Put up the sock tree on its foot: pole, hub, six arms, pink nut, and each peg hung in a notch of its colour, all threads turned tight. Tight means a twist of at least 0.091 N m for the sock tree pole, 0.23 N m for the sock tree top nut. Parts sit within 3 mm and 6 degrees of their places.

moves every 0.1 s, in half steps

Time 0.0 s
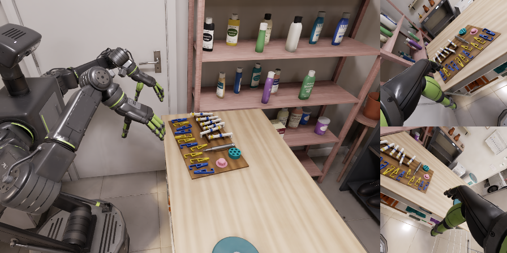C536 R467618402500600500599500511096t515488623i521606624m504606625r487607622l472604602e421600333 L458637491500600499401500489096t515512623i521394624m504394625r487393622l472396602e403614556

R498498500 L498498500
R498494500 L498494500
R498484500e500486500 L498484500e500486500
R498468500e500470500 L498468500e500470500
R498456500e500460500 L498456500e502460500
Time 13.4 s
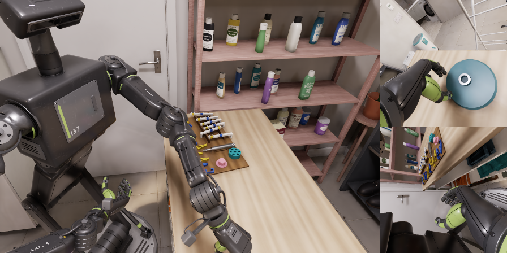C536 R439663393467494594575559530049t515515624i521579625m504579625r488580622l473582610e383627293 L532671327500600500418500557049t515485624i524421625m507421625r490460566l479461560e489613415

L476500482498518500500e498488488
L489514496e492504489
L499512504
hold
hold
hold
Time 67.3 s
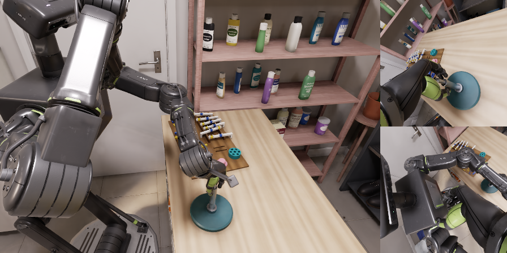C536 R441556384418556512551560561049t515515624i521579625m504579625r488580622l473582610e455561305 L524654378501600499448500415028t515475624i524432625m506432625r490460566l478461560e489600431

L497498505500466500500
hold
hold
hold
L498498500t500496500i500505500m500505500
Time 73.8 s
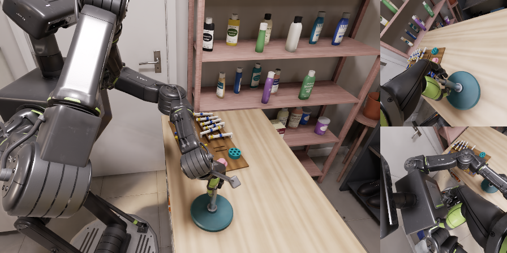C536 R441556385418556512551560561049t515515624i521579625m504579625r488580622l473582610e455561305 L525654378501600500446500416027t515474624i523432626m506432626r490460566l478461560e488601430

hold
hold
hold
Li500502500m500502500
Lt500496500i500506500m500506500
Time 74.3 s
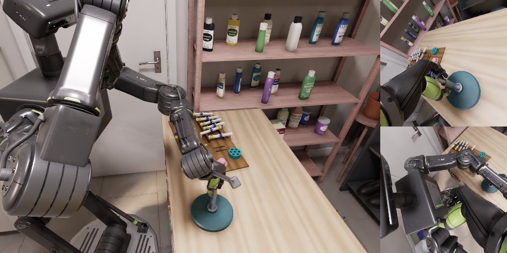C536 R441556384418556512551560561049t515515624i521579625m504579625r488580622l473582610e455561305 L525655377501600500446500416026t515474624i523433626m506433626r490460566l478461560e488601430

hold
Lt500496500i500506500m500506500
Lt500496500i500506499m500506499
Li500506499m500506499
Lt499500500i500502500m500501500
Lt500494498i499503499m500503498r500500499l501500499
Lt501488496i499506498m500505497r500500497l501500497
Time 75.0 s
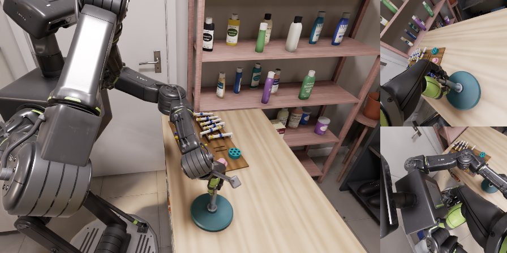C536 R441556385418556512551560561049t515515624i521579625m504579625r488580622l473582610e455561305 L525654378501600500446500416015t515470624i524440626m506440626r490460566l478461560e488601430

Lt501484495i499508497m500507496
Lt501486496r500500497l501500497
L498496502500520500500t501486496i498509497m499508497r500500497l501499497
L498494502500550500500i498508497r500500497
L498494502500578500500r500500497l500500498
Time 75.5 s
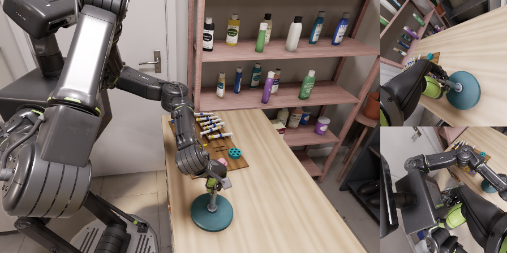C536 R441556385418556512551560561049t515515624i521579625m504579625r488580622l473582610e455561305 L525655377501600500426501432012t516468624i524441625m506440625r490460561l479460555e490600434

L498496502500594500500r500500497l500500498e532478581
L498496500500602500500
L498496500500604500500
L498496500500604500500r500499498l500499498e516486591
L498498500500600500500
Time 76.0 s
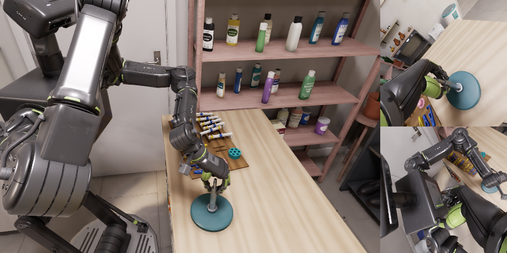C536 R441556385418556512551560561049t515515624i521579625m504579625r488580622l473582610e455561305 L524655377501600501403501523012t516468624i524441625m506441625r490460558l479460552e497596458

L500498500498588500500e504490573
L500496500498568500500r499499499l500499499
L500496500500556500500
L500498500500554500500
L498498502500554500500r500498499l500499500
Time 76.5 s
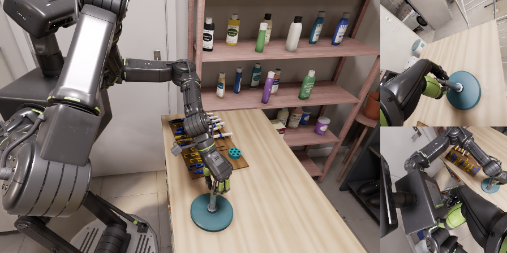C536 R441556385418556512551560561049t515515624i521579625m504579625r488580622l473582610e455561305 L524655377501600501435500576012t516469624i524441625m506441625r490459556l478459551e498594471

L498498502500552500500e499494516
L500498502500552500500
L500498500500554500500
L500498502500554502500
L498498502500554502500
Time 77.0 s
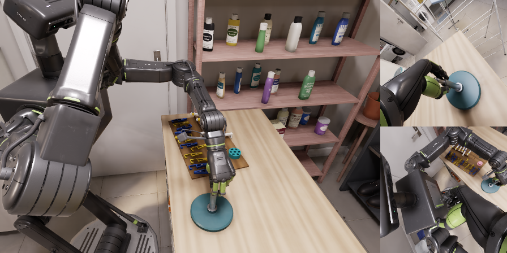C536 R441556385418556512551560561049t515515624i521579625m504579625r488580622l473582610e455561305 L525655377501600501480500598012t517469624i524441625m506442625r490457556l478458551e497596473

L498498502500554500500t499485495m500506498
L498498502500554500500
L498496502500554502500
L498496500500554502500
L498498500500554502500e496508448
